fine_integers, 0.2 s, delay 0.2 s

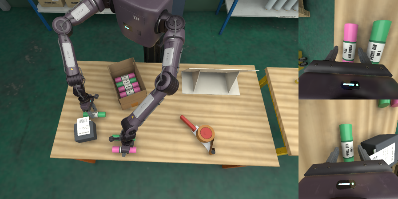R 602 -40 35, 20 38 -90, 77 51 39, 61. L 681 278 24, 33 -4 -94, -82 -52 -26, 64. Base. Camera 723 504 1153, -34 -23 -91, -55 83 -1
60219,-3960,3465,13954,27227,6968,6060,68131,27780,2416,-25890,14715,-4707,6393,0,0,0

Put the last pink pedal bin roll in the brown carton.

60450,-3534,2483,13938,27217,7010,5495,68104,27751,2386,-25838,14712,-4643,5787,2,-2,-3
